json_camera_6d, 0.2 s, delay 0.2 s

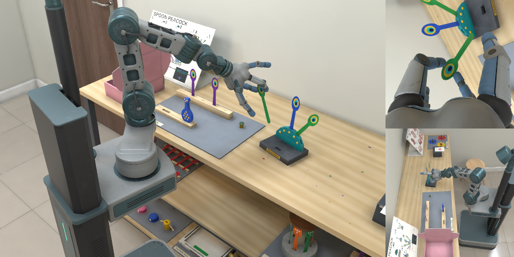R 246 -146 1543, 78 36 51, -53 -3 85, 31, tips 0 -25 157, 97 0 156, 0 25 157, -98 0 156. Base. Camera 973, -1 -83 -56
{"arm": {"position": [0.246, -0.146, 1.543], "rotation": [-0.320, 0.933, -0.164, -0.533, -0.034, 0.846], "gripper": 0.031, "thumb": [0.000, -0.025, 0.157], "index": [0.097, 0.000, 0.156], "middle": [0.000, 0.025, 0.157], "ring": [-0.098, 0.000, 0.156]}, "base": [0.000, 0.000, 0.000]}

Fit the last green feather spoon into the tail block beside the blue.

{"arm": {"position": [0.302, -0.142, 1.560], "rotation": [-0.316, 0.933, -0.172, -0.516, -0.017, 0.857], "gripper": 0.016, "thumb": [0.000, -0.020, 0.155], "index": [0.097, 0.000, 0.156], "middle": [0.000, 0.016, 0.153], "ring": [-0.098, 0.000, 0.156]}, "base": [0.000, 0.000, 0.000]}
